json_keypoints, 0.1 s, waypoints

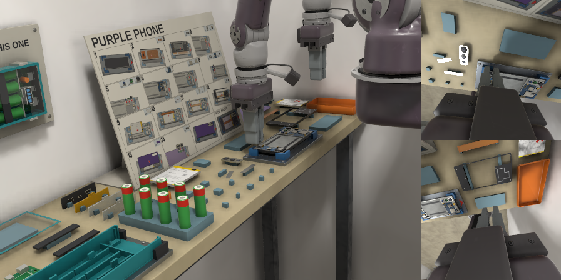R 370 -257 126, -1 0 -100, 0 -100 0, 12. L 403 15 43, 1 0 -100, 0 -100 0, 9. Base. Camera -137 954 394, 54 -78 -31, -83 -55 -7
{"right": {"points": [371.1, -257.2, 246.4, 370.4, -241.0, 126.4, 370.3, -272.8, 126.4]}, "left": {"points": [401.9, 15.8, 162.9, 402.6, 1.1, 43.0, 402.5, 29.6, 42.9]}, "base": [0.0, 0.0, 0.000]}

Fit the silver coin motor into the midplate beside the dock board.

{"right": {"points": [370.9, -256.7, 246.3, 370.7, -241.1, 126.3, 370.1, -273.0, 126.4]}, "left": {"points": [400.9, 15.5, 159.8, 401.3, 2.6, 39.8, 401.0, 28.3, 39.8]}, "base": [0.2, 0.2, 0.000]}
